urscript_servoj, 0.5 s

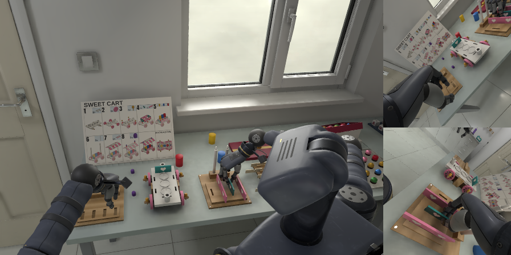R joints 84 58 -94 96 111 -52 -44, 531 -218 52, 0 0 -100, 31 95 0, 2, tips 15 37 125, 24 53 126, 6 54 125, -10 40 66, -22 39 59. L joints 82 66 -73 108 85 -63 7, 541 260 162, 1 0 -100, -82 57 0, 11, tips 15 -28 124, 16 -66 125, 6 -43 74, -10 -41 66, -21 -39 60. Torso joints 578. Base. Camera -158 381 868, 73 -43 -53, -50 -87 2
servoj([1.4639, 1.0185, -1.6434, 1.6759, 1.9349, -0.8997, -0.7704]) # right
rq_move(250) # right
set_thumb([0.015, 0.037, 0.125]) # right
set_index([0.024, 0.053, 0.126]) # right
set_middle([0.006, 0.054, 0.125]) # right
set_ring([-0.010, 0.040, 0.066]) # right
set_little([-0.022, 0.039, 0.059]) # right
servoj([1.4326, 1.1545, -1.2790, 1.8847, 1.4894, -1.0989, 0.1250]) # left
rq_move(225) # left
set_thumb([0.015, -0.028, 0.124]) # left
set_index([0.016, -0.066, 0.125]) # left
set_middle([0.006, -0.043, 0.074]) # left
set_ring([-0.010, -0.041, 0.066]) # left
set_little([-0.021, -0.039, 0.060]) # left
set_torso([0.578])
set_base([0.000, 0.000, 0.0000])

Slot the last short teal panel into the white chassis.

servoj([1.5516, 1.0416, -1.6413, 1.7670, 1.8295, -0.8947, -0.4861]) # right
rq_move(255) # right
set_thumb([0.017, 0.054, 0.119]) # right
set_index([0.022, 0.047, 0.123]) # right
set_middle([0.005, 0.046, 0.122]) # right
set_ring([-0.010, 0.040, 0.061]) # right
set_little([-0.020, 0.039, 0.055]) # right
rq_move(226) # left
set_index([0.016, -0.065, 0.125]) # left
set_middle([0.006, -0.044, 0.074]) # left
set_base([0.000, 0.000, -0.0003])
